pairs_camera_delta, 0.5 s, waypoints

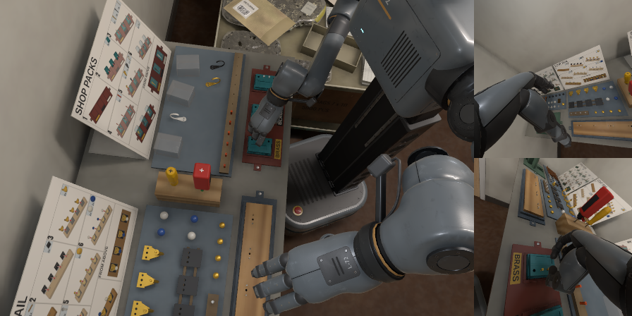R 82 -71 1144, -6 36 93, -62 72 -32, 5, tips 17 31 107, 25 62 109, 6 44 75, -13 40 66. L 89 156 525, -6 36 93, 94 -30 17, 96, tips 17 13 122, 29 -106 123, 6 -107 125, -18 -107 121. Base. Camera 1097, 6 -36 -93

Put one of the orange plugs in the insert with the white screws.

R: position x=+0 y=+7 z=+22 rotation rx=-0.1 ry=+1.6 rz=+2.2 grip=-1 thumb thumb_x=+0 thumb_y=+0 thumb_z=+0 index index_x=+0 index_y=+0 index_z=+0 middle middle_x=+0 middle_y=+0 middle_z=+0 ring ring_x=+0 ring_y=+0 ring_z=+0 | L: position x=+1 y=+0 z=+0 | base forward=+0 left=+0 turn_left=+0.0
